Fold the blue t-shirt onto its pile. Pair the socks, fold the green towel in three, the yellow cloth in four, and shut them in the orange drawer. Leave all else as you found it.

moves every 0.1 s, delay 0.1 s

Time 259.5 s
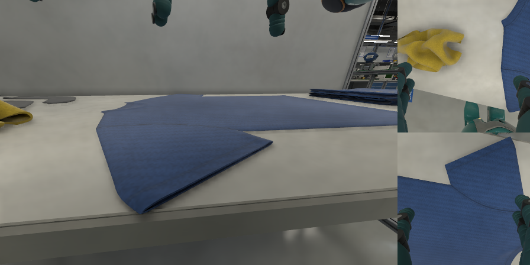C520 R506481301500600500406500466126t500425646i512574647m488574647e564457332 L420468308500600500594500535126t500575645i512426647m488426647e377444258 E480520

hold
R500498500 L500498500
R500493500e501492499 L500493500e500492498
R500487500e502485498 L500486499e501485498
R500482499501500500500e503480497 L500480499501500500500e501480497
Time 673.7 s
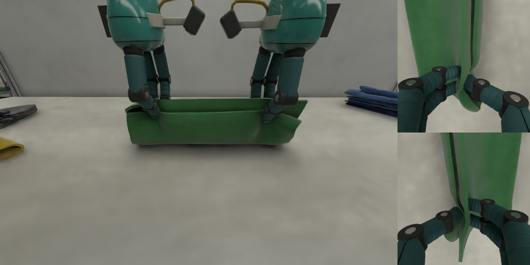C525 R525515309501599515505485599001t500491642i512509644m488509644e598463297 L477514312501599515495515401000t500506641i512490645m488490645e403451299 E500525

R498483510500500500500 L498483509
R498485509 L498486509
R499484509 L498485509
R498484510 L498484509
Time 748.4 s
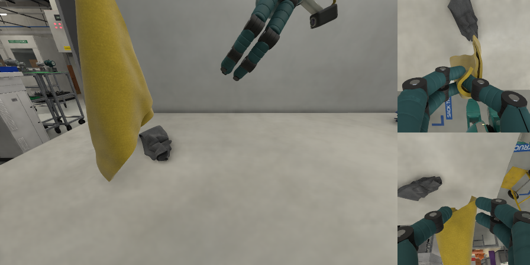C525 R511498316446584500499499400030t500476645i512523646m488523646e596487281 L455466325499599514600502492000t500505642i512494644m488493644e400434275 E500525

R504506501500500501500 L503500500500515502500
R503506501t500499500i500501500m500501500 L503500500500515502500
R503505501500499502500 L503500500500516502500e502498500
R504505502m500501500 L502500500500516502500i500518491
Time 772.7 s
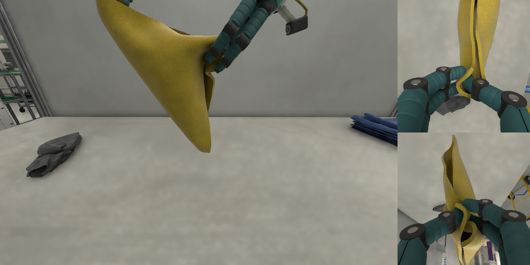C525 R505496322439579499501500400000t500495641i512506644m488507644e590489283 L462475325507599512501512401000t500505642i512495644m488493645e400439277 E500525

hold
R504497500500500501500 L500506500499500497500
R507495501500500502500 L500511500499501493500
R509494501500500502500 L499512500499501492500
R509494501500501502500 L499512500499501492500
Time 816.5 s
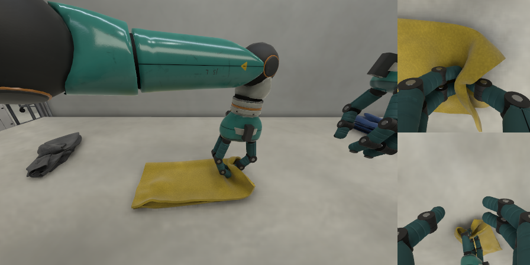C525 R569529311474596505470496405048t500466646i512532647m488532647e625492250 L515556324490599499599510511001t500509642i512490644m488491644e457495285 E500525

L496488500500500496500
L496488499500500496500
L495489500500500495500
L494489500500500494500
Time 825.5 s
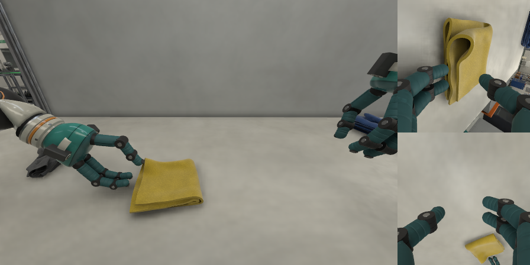C525 R569529311474596505470496405048t500466646i512532647m488532647e625492250 L458549314578562508562422506039t500529645i512472647m488472647e381519242 E500525

L491492499499500507500
L492490499499500507500
L492489499500500508500
L493488499500501508500
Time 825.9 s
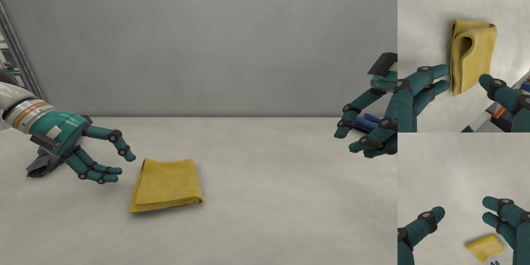C525 R569529311474596505470496405048t500466646i512532647m488532647e625492250 L454546314570571507570429508039t500529645i512472647m488472647e377513244 E500525

L493489500499501507500
L496493500499500504500
hold
L500500500
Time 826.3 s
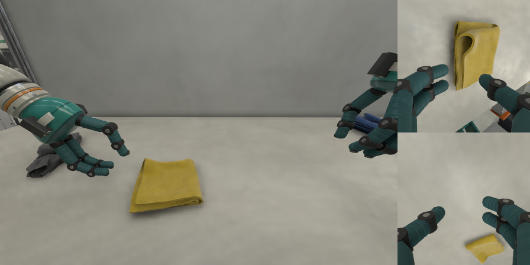C525 R569529311474596505470496405048t500466646i512532647m488532647e625492250 L451542314564576506576435508039t500529645i512472647m488472647e375508246 E500525

hold
Rt500499500i500501500m500501500
Rt500493501i500507501m500507501
Rt500480504i500520503m500520503
Rt500470502i500532501m500530501
Rt500468498i500532498m500529499
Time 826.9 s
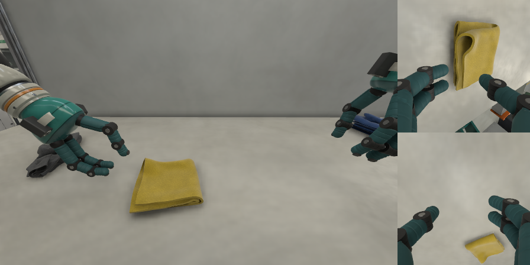C525 R569529311474596505470496405076t500453649i512546650m488546650e625492250 L451542314564576506576435508039t500529645i512472647m488472647e375508246 E500525

Ri500522497m500523497
Rt500488497i500511497
hold
hold
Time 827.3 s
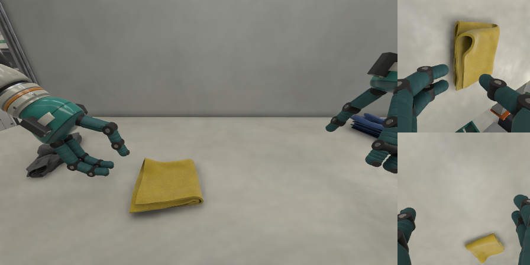C525 R569529311474596505470496405126t500426646i512573647m488573647e625492250 L451542314564576506576435508039t500529645i512472647m488472647e375508246 E500525

R499501498498506499500t500504500i500497500m500496500 L499498507502504504500t500501500i500499500m500499500
R498502497496513499500t500507502i500495502m500495501 L499496513504508508500
R497502497496515500500t500502500i500497500m500498500 L499495516504510510500t500501500i500499500m500499500
R497503496496514500500t500503499i500496499m500493499 L499496516504510510500t500501500i500499500m500499500
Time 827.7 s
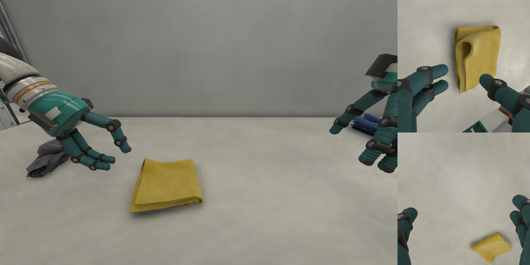C525 R568529310475597504458493409123t500430647i512570647m488570648e625492250 L451541317559581504581441500041t500529645i512472647m488472647e377506250 E500525

R497502495496514499500t500507499i500497499 L499495516504509510500t500501500i500499500m500499500
R497502495495515499500t500508502i500495502m500495501 L498496515504509510500t500501500i500499500m500499500
R497502496496515500500t500500499i500497500m500499500 L498496515504510510500t500501500i500499500m500499500
R497502497496514500500t500505499i500491499m500492499 L499496515504510509500t500501500i500499500m500499500
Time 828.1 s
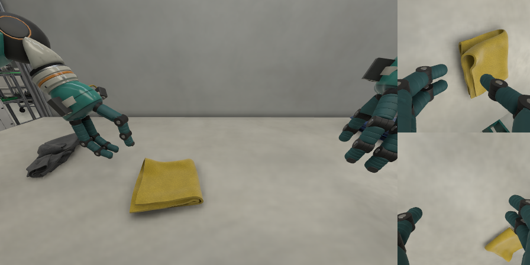C525 R567530308477597503437488423111t500436647i512564648m488564648e625493250 L449539325545589501588456482043t500531645i512471647m488471647e383500262 E500525

R497502496496514500500t500508499i500491499m500491499 L499495515505509509500t500501500i500499500m500499500
R496502496496514500500t500509499i500490499m500490499 L499496515505509510500t500501500i500499500m500499500
R497502496496514499500t500508500i500495500m500495500 L499496515504509510500t500501500i500499500m500499500
R497502496495515499500t500506500i500495500m500495500 L499496516504510510500t500501500i500498500m500499500
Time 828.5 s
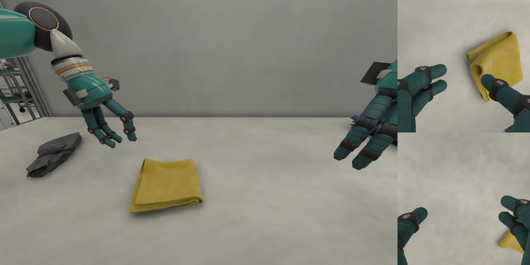C525 R565531306478598502422484439090t500445645i512553646m488553646e624494250 L448537332532595502590470467045t500532645i512470647m488470647e389495270 E500525

R497502496495515500500t500506500i500495500m500495500 L498496516504510510500t500501500m500499500
R497502496496514500500t500507500i500491500m500495500 L498496515504509509500t500501500m500498500
R497502496496514499500t500508500i500495500m500495500 L499496514505509509500t500501500
R497503496496514499500t500507500i500492500m500491500 L499496515505509510500t500501500i500499500
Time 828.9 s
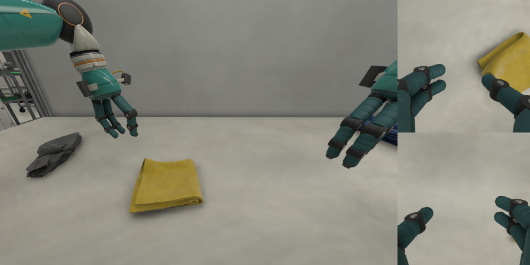C525 R564532305479598500412481457078t500452646i512547646m488548646e624494251 L447536338520598503587484454047t500532645i512468647m488469647e393492274 E500525

R497502496496514500500t500507500i500495500m500495500 L499496515504509510500t500501500
R497502496496515500500t500506500i500492500m500492500 L499496515504510510500t500501500i500499500m500499500
R497502496496515499500i500495500m500495500 L499496515505510510500t500501500
R498502496496513499500t500504500i500495500m500495500 L499496514504509509500
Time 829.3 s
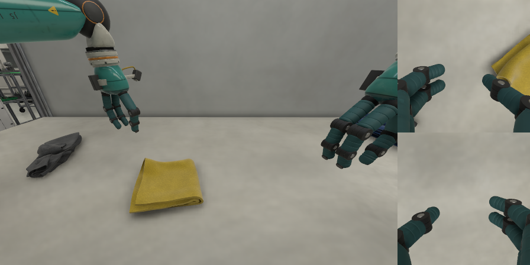C525 R563533303480598498404480482061t500461646i512539647m488539647e623496251 L446534345504600509580502440049t500533645i512468647m488467647e400486281 E500525

R498501498497508500500t500502500i500499500m500499500 L499498508502505505500
Rt500510498i500493499m500493499 L499499503
R500500500t500502500i500497500m500497500
Rt500508499i500494500m500494500
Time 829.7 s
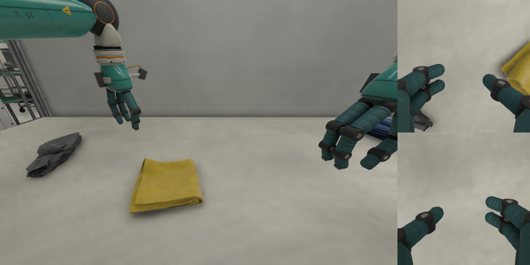C525 R562534302480598497403480490049t500467645i512534646m488534646e623496251 L446533348500599510577506436049t500534645i512468647m488467647e402485282 E500525

Rt500498501i500500501m500500501
Rm500501500 B500502500
Ri500502500 B501506500
Rt500498500m500501500 B503511500
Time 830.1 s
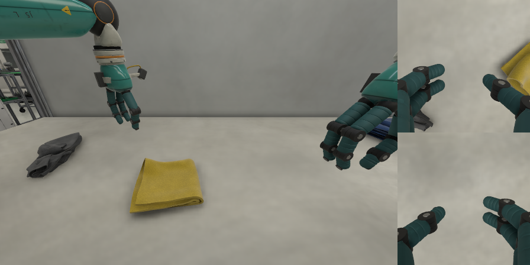C525 R562534302480598497403479490050t500466646i512533647m488533647e623496251 L446533348500599510577507436049t500534645i512468647m488467647e402485282 E500525

B504515500
L499501500500500500500 B504519501
B505523501
B505526500
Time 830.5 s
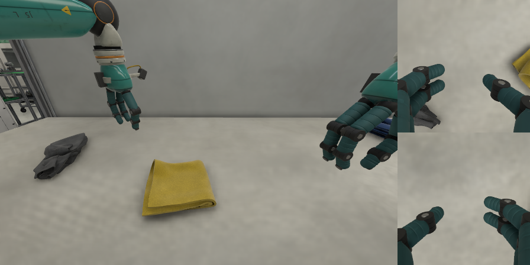C525 R563534302480598497403479490052t500465646i512534647m488534647e624496251 L446533347500599510577507436049t500534645i512468647m488467647e403485282 E500525

B506529500
B507531501
B507533501
B507535501
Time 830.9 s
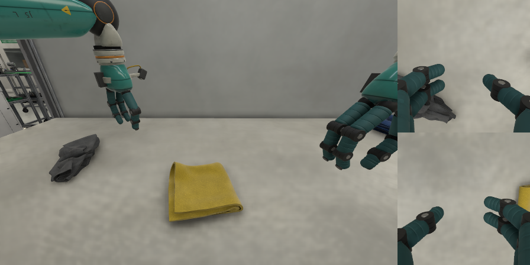C525 R563534302480598497403480489052t500465646i512534647m488534647e625496251 L446533347500599510577507436049t500534645i512468647m488467647e404485281 E500525

B508537501
B508537500
B508537500
B508537501
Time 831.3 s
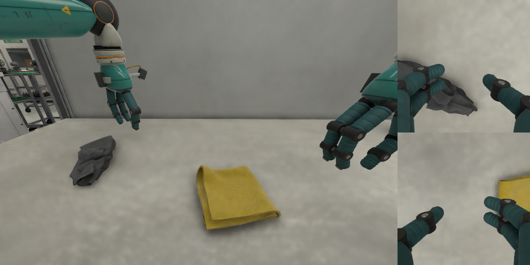C525 R563533302480598497403480489052t500465646i512534647m488534647e625496251 L446533347500599510577507436049t500534645i512468647m488467647e404485281 E500525

B508536501
B508534501
B507532501
B506530500
